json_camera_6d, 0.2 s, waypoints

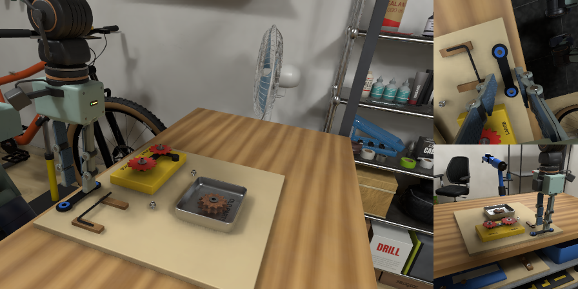R -259 61 575, -9 91 41, -94 -21 26, 34. Base. Camera 372, 10 -91 -41
{"arm": {"position": [-0.259, 0.061, 0.575], "rotation": [-0.324, 0.358, -0.876, -0.941, -0.213, 0.261], "gripper": 0.034}, "base": [0.000, 0.000, 0.000]}

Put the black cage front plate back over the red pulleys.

{"arm": {"position": [-0.260, 0.070, 0.579], "rotation": [-0.327, 0.352, -0.877, -0.940, -0.217, 0.263], "gripper": 0.026}, "base": [0.000, 0.000, 0.000]}
